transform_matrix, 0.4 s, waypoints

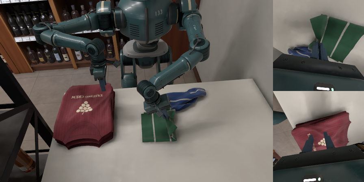R 385 -235 980, 13 -1 -99, 99 0 13, 36. L 522 49 890, 0 41 -91, 0 -91 -41, 5. Base. Camera 1081 -65 1678, -68 -1 -73, 5 100 -6
right matrix: -0.002 0.992 0.126 0.385 1.000 0.004 -0.011 -0.235 -0.011 0.126 -0.992 0.980; gripper: 0.036
left matrix: 1.000 -0.002 0.001 0.522 -0.002 -0.912 0.409 0.049 0.000 -0.409 -0.912 0.890; gripper: 0.005
base: 0.000 0.000 0.000

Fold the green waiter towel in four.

left matrix: 1.000 -0.001 0.001 0.523 -0.002 -0.912 0.410 0.060 0.001 -0.410 -0.912 0.891; gripper: 0.002
base: 0.000 -0.008 0.000
